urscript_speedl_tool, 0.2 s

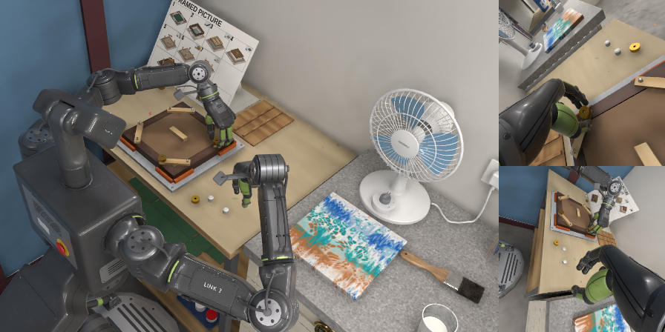R 64 994 904, 0 100 0, -28 0 96, 31, tips 15 24 124, 23 70 125, 6 70 125, -10 41 66, -21 39 59. L -10 1129 1260, -1 100 0, -72 -1 69, 28, tips 15 -23 124, 24 -66 126, 6 -67 125, -10 -41 58, -22 -40 53. Base. Camera 1191, 6 70 71, 100 -8 0

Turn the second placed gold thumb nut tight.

speedl(in_tool([0.000, 0.000, 0.000, 0.00, 0.00, 0.00]), a=5) # right
rq_move(173) # right
set_thumb([0.000, 0.000, 0.000]) # right
set_index([0.000, 0.000, 0.000]) # right
set_middle([0.000, 0.000, 0.000]) # right
set_ring([0.000, 0.000, 0.000]) # right
set_little([0.000, 0.000, 0.000]) # right
speedl(in_tool([0.004, 0.001, 0.001, 0.03, -0.02, -1.75]), a=5) # left
rq_move(179) # left
set_thumb([0.000, 0.000, 0.000]) # left
set_index([-0.006, 0.000, 0.000]) # left
set_middle([0.000, 0.000, 0.000]) # left
set_ring([-0.005, -0.008, 0.016]) # left
set_little([0.000, 0.010, 0.010]) # left
set_base([0.000, 0.000, 0.00])
